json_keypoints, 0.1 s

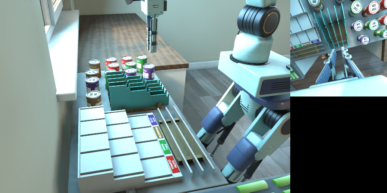R 398 -98 1016, -2 0 -100, 0 -100 0, 22. Base. Camera 635 792 1299, -20 -85 -48, -97 23 0
{"arm": {"points": [400.1, -98.2, 1135.9, 398.2, -77.6, 1015.9, 398.2, -119.2, 1015.9]}, "base": [0.0, 0.0, 0.000]}

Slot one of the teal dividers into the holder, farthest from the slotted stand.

{"arm": {"points": [440.5, -61.5, 1117.9, 440.1, -40.2, 998.0, 439.7, -81.7, 997.8]}, "base": [0.0, -0.1, 0.000]}
